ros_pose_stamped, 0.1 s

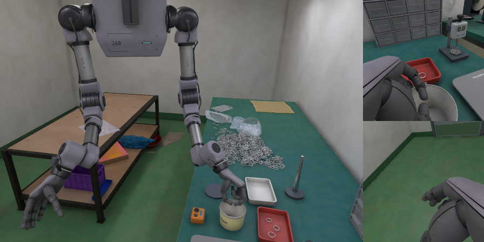R 498 -298 148, 74 16 -66, -7 -95 -32, 96, tips 15 -12 123, 26 105 124, 5 106 125, -16 106 122, -40 102 103. L 455 345 80, 48 -17 -86, -39 -92 -3, 0, tips 15 -36 109, 21 -54 109, 5 -44 69, -11 -41 61, -27 -39 55. Base. Camera 1150 29 723, -91 15 -38, 16 99 1
right_pose: {position: {x: 0.4979, y: -0.2976, z: 0.1483}, orientation: {x: -0.904, y: 0.098, z: -0.394, w: 0.132}}
right_gripper: {position: 0.0960}
right_thumb: {thumb_x: 0.0150, thumb_y: -0.0121, thumb_z: 0.1231}
right_index: {index_x: 0.0259, index_y: 0.1054, index_z: 0.1244}
right_middle: {middle_x: 0.0050, middle_y: 0.1063, middle_z: 0.1253}
right_ring: {ring_x: -0.0161, ring_y: 0.1062, ring_z: 0.1217}
right_little: {little_x: -0.0397, little_y: 0.1020, little_z: 0.1032}
left_pose: {position: {x: 0.4553, y: 0.3449, z: 0.0797}, orientation: {x: 0.944, y: -0.198, z: 0.262, w: 0.037}}
left_gripper: {position: 0.0000}
left_thumb: {thumb_x: 0.0153, thumb_y: -0.0357, thumb_z: 0.1088}
left_index: {index_x: 0.0215, index_y: -0.0540, index_z: 0.1095}
left_middle: {middle_x: 0.0050, middle_y: -0.0437, middle_z: 0.0685}
left_ring: {ring_x: -0.0114, ring_y: -0.0405, ring_z: 0.0613}
left_little: {little_x: -0.0273, little_y: -0.0385, little_z: 0.0548}
base: {forward: 0.0000, left: 0.0000, turn_left: 0.000}

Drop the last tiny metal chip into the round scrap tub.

right_pose: {position: {x: 0.4980, y: -0.2979, z: 0.1485}, orientation: {x: -0.904, y: 0.098, z: -0.394, w: 0.132}}
right_thumb: {thumb_x: 0.0150, thumb_y: -0.0120, thumb_z: 0.1231}
left_pose: {position: {x: 0.4554, y: 0.3449, z: 0.0797}, orientation: {x: 0.944, y: -0.198, z: 0.262, w: 0.037}}
left_gripper: {position: 0.0057}
left_thumb: {thumb_x: 0.0153, thumb_y: -0.0302, thumb_z: 0.1089}
left_index: {index_x: 0.0225, index_y: -0.0615, index_z: 0.1095}
left_middle: {middle_x: 0.0050, middle_y: -0.0437, middle_z: 0.0720}
left_ring: {ring_x: -0.0115, ring_y: -0.0405, ring_z: 0.0638}
left_little: {little_x: -0.0273, little_y: -0.0375, little_z: 0.0573}
base: {forward: -0.0001, left: 0.0001, turn_left: 0.000}
